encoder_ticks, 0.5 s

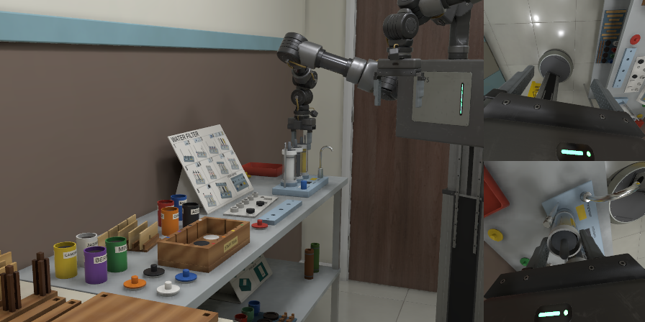R joints 121 44 93 114 58 10 -93, 120 -672 164, 0 0 -100, -37 93 0, 57. L joints 142 10 -116 105 -61 45 -160, 452 81 407, 0 0 -100, 26 -97 0, 110. Torso joints 804. Base. Camera 1800 1143 528, -59 -79 -17, -80 60 0
3421,2551,3110,3350,2708,2157,995,57,3665,2157,726,3242,1360,2564,231,110,804,0,0,2048

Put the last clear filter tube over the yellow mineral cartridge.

3420,2557,3114,3348,2709,2156,994,68,3665,2157,726,3242,1360,2565,231,110,804,0,0,2048
